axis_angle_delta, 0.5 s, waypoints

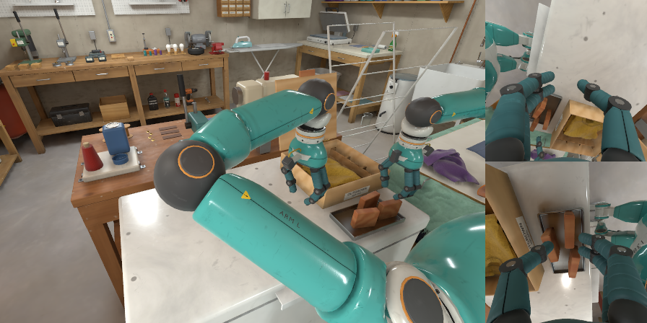R 354 -149 960, 1 0 -100, -99 11 -1, 38, tips 0 -28 145, 12 27 147, -12 27 147. L 383 160 1030, 0 -1 -100, 95 30 -1, 34, tips 0 26 146, 12 -25 146, -12 -25 147. Base. Camera -3 492 1424, 77 -35 -53, -42 -91 0

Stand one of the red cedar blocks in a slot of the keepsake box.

right position: -0.8 0.0 -0.3; rotation: -0.05 0.08 -1.00 2.1; gripper: 3.8; thumb: 0.0 0.0 0.0; index: 0.0 0.0 0.0; middle: 0.0 0.0 0.0
left position: 0.0 0.0 0.0; gripper: 3.4; thumb: 0.0 0.0 0.0; index: 0.0 0.0 0.0; middle: 0.0 0.0 0.0
base: 0.0 0.0 0.0
